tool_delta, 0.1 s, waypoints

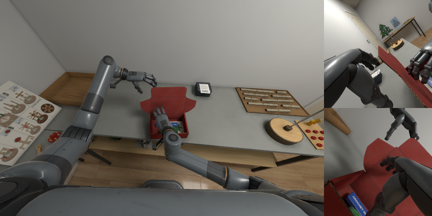R -10 584 359, -2 83 55, -36 -52 77, 96, tips 16 -29 114, 31 122 113, 6 123 114, -20 123 110. L -85 434 493, 47 88 4, -88 47 -1, 86, tips 17 5 124, 28 -98 125, 6 -98 125, -17 -99 121. Base. Head 1 52. Camera 1469, 0 78 62, 100 0 0

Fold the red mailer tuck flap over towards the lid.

R500501502503501500500t500497495i501503497m500503498r499503497 L522492502509509524500t500500500i500501501m500499500r500500500 B500500500 E497500
